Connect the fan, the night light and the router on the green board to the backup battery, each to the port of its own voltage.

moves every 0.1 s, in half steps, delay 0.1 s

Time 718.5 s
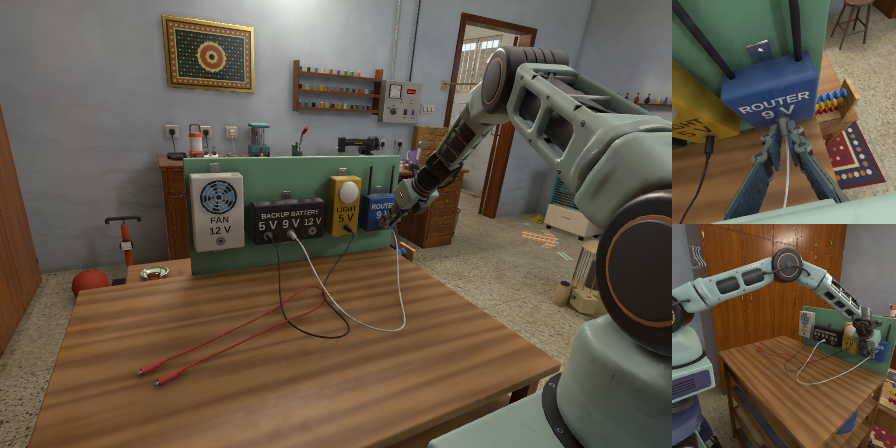C520 R546586505469575558588500547011e566492388

R486494526
R488496526
R492498517
R496500511
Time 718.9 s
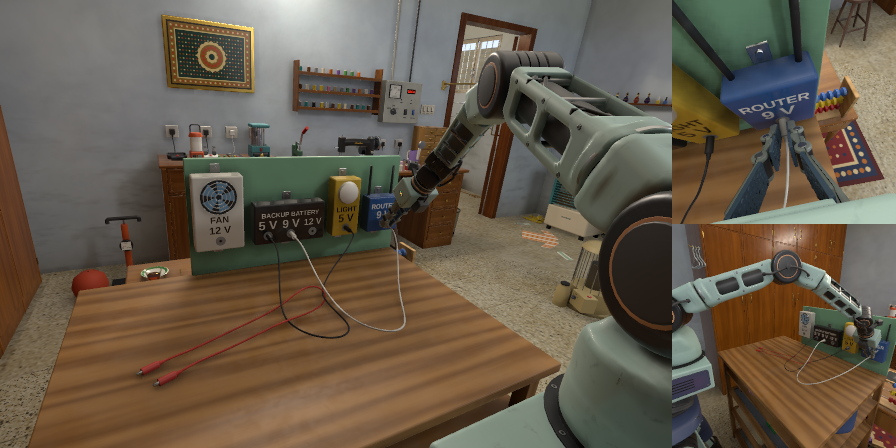C520 R546586505469576558588501547011e565491388

R498502505
R500502500
hold
hold
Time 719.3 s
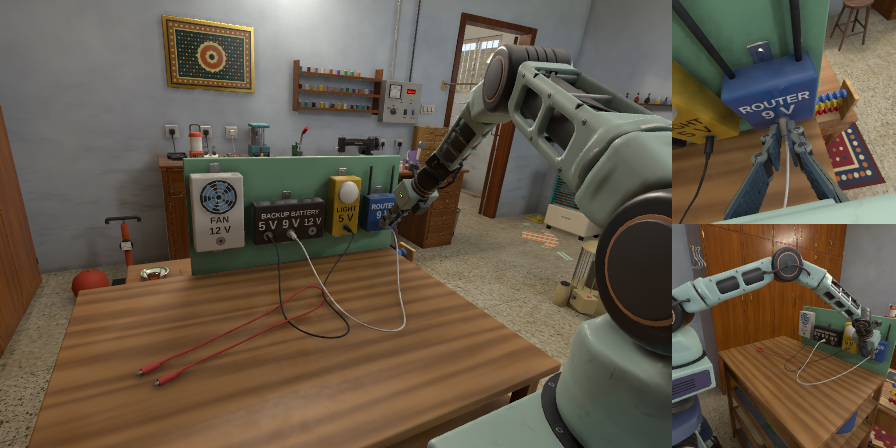C520 R546586505469574560589500546011e567490387

R498500501500500500514
hold
hold
hold
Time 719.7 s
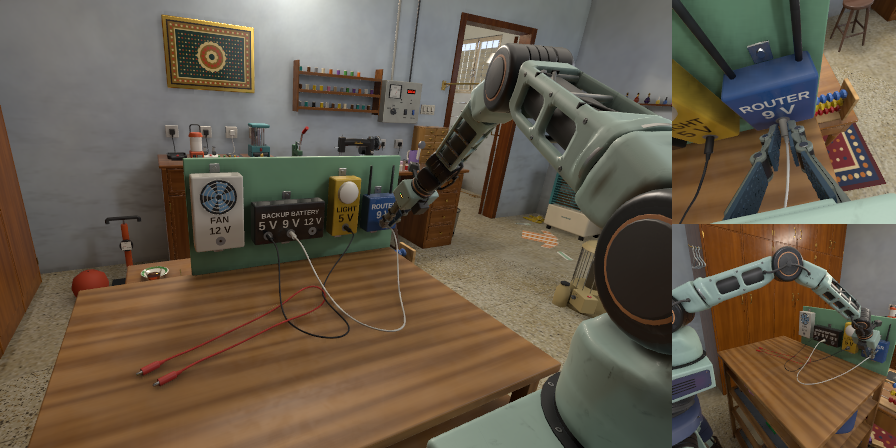C520 R545586505469574560589500546024e567490387

R501500497
R505492482500492500500e507484492
R505484463499484498500e522468485
R496480438497474499500e536456479
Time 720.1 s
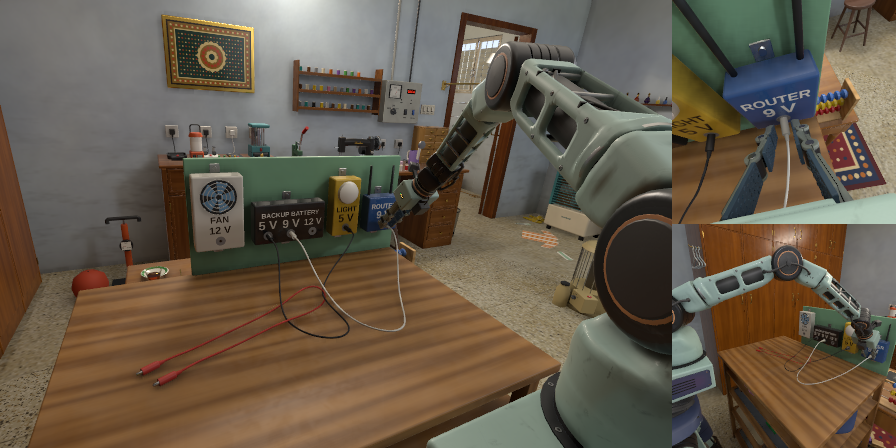C520 R546585503467574559587499550026e570486385

R477480418497464499500e538452473
R456482406497454499500e532456474
R437486397497446499500e520464477
R427492399497442499500
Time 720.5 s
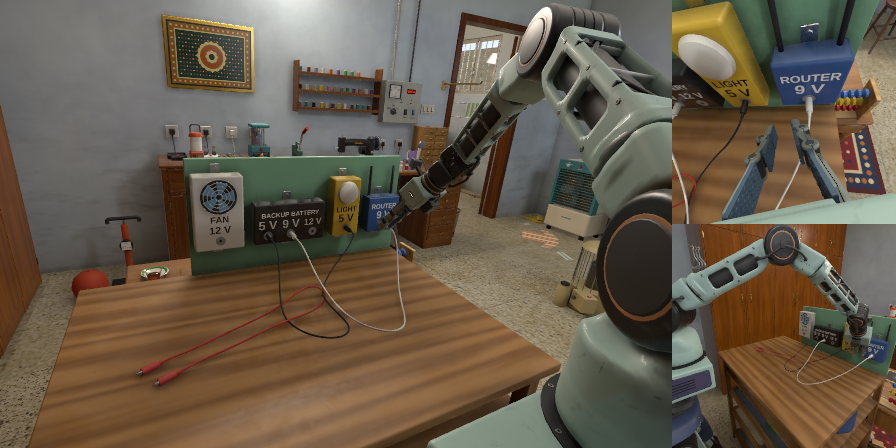C520 R539581484452575546569499573026e577476379

R421496400497440497500
R419498401497438497500
R417500406497438497500
R412504406497438497500
